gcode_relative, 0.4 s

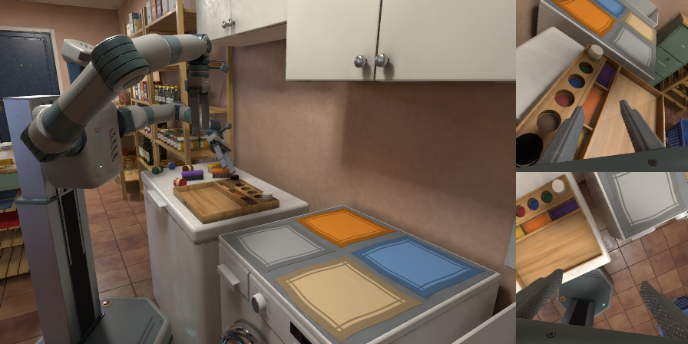R 513 -94 348, 0 0 -100, 0 -100 0, 128. L 550 243 122, 40 -68 -62, -40 -74 54, 59. Base. Camera 771 -1190 505, -6 96 -27, 100 6 0

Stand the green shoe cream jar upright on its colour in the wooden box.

T2 G91 G1 X-61.2 Y49.6 Z2.5 A-2.0 B13.8 C5.5 S59.6
